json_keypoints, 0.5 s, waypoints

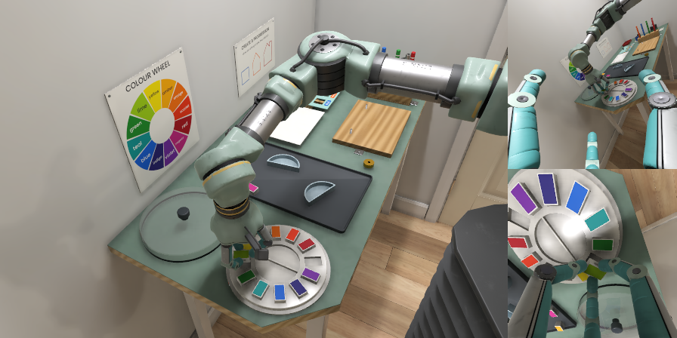R 529 -213 853, -5 -7 -100, 100 0 -5, 21, tips 0 -18 145, 16 10 145, -16 9 145. L 425 108 1050, 23 -97 -7, -97 -22 -4, 142, tips 0 82 147, 71 -41 147, -71 -41 147. Base. Camera 476 229 1460, 4 -75 -66, -100 0 -6
{"right": {"points": [534.8, -204.3, 972.2, 508.8, -213.2, 853.6, 549.6, -213.1, 851.7], "thumb": [0.0, -17.8, 144.7], "index": [16.3, 9.6, 145.0], "middle": [-16.0, 9.3, 144.9]}, "left": {"points": [397.7, 224.3, 1059.0, 345.9, 89.6, 1047.3, 503.8, 125.9, 1053.6], "thumb": [0.0, 82.0, 146.6], "index": [71.1, -41.0, 146.5], "middle": [-71.1, -41.1, 146.5]}, "base": [0.0, 0.0, 0.000]}

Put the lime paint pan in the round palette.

{"right": {"points": [544.4, -191.3, 953.0, 517.8, -211.8, 837.0, 543.8, -211.9, 834.1], "thumb": [0.0, -13.5, 142.9], "index": [7.5, 7.2, 141.0], "middle": [-7.1, 7.3, 140.9]}, "left": {"points": [397.7, 224.1, 1059.2, 345.9, 89.4, 1047.4, 503.7, 125.7, 1053.6]}, "base": [-0.1, 0.1, 0.000]}
